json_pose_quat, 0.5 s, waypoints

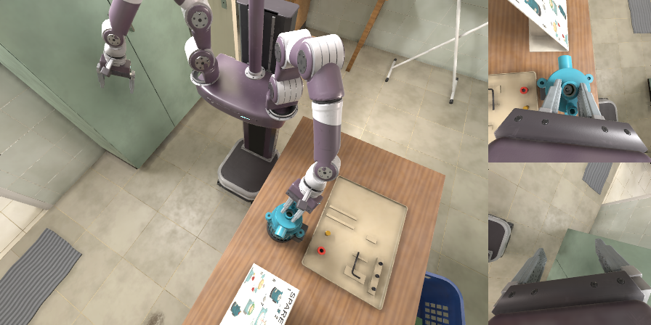R 324 -430 353, 31 -29 -90, 54 -73 42, 94. L 420 402 262, 49 -11 -86, -24 -97 -1, 33. Base. Camera 640 377 1004, -37 -25 -89, -50 86 -3
{"right": {"position": [0.324, -0.430, 0.353], "rotation": [0.192, 0.923, 0.316, 0.105], "gripper": 0.094}, "left": {"position": [0.420, 0.402, 0.262], "rotation": [0.027, 0.958, -0.120, 0.259], "gripper": 0.033}, "base": [0.000, 0.000, 0.000]}

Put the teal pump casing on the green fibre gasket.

{"right": {"rotation": [0.193, 0.923, 0.316, 0.105]}, "left": {"position": [0.419, 0.402, 0.252], "rotation": [0.027, 0.958, -0.119, 0.260], "gripper": 0.023}}
